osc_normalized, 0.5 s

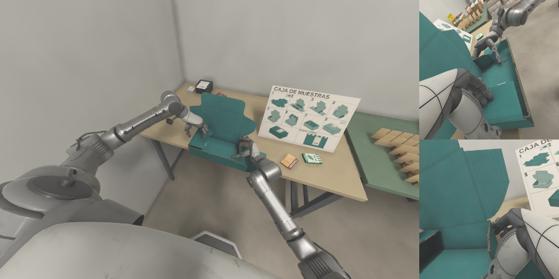R 628 44 815, 20 82 -54, 97 -8 23, 103, tips 9 -8 133, 25 112 135, 7 111 135, -11 111 132. L 578 265 877, -2 5 -100, -33 94 6, 52, tips 13 -16 134, 25 -86 135, 6 -82 134, -11 -87 131. Base. Camera 125 27 1438, 61 22 -76, 33 -94 0

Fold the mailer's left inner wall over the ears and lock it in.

[0.000, 0.000, 0.000, 0.000, 0.000, 0.000, -0.69, 0.000, 0.000, 0.000, 0.000, 0.000, 0.000, 0.000, 0.000, 0.000, 0.000, 0.000, 0.000, 0.047, -0.020, -0.092, -0.093, -0.017, -0.533, -0.21, -0.003, 0.019, 0.001, -0.005, -0.021, 0.000, 0.003, -0.057, 0.011, 0.000, -0.024, 0.001, 0.000, 0.000, 0.000]
